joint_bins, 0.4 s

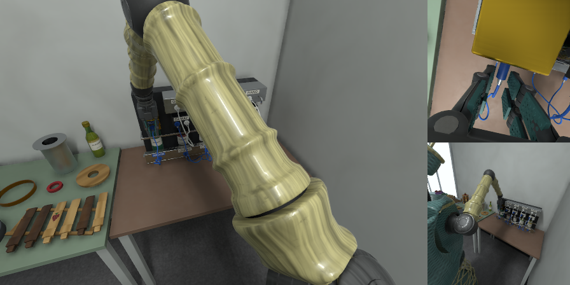R joints 129 4 -10 78 5 -47 13, 895 -363 244, 6 -3 -100, -43 -90 1, 23. Torso joints 640. Base. Head -42 37. Camera 115 -59 762, 59 -53 -60, -67 -74 0

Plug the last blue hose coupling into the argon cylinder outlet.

134 126 128 134 128 129 128 56 128 128 128 128 128 128
